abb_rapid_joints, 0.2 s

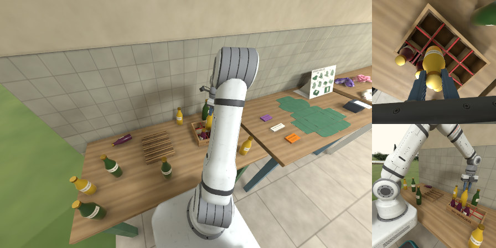R joints 31 28 98 0 55 -69, 524 -284 238, 0 0 -100, 61 -80 0, 24. Torso joints 536. Base. Camera -1 119 769, 65 -27 -71, -39 -92 0
MoveAbsJ [31.5,27.5,97.5,0.0,54.8,-68.8], vmax, fine, tool0;
g_MoveTo 23.9;
Set_torso [535.7];
Set_base [0.0,0.0,0.0];

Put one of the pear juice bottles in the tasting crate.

MoveAbsJ [31.5,27.5,97.9,0.0,54.5,-68.8], vmax, fine, tool0;
g_MoveTo 0.0;
